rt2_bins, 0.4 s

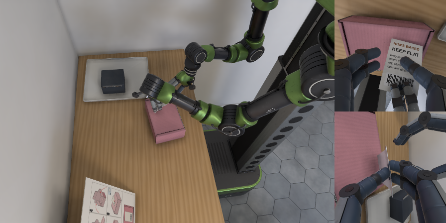R 454 -66 176, 76 37 -54, 57 3 82, 0, tips 0 -8 144, 12 5 146, -12 5 147. L 513 -31 172, -14 1 -99, 14 -99 -2, 30, tips 0 24 146, 12 -23 147, -12 -23 147. Base. Camera 589 595 1123, -11 -52 -85, -99 14 4

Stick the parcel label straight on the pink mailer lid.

0 132 133 128 129 129 134 255 128 128 128 128 128 128 128 128 128 129 126 128 128 128 128 194 128 128 128 128 128 128 128 128 128 128 128 128
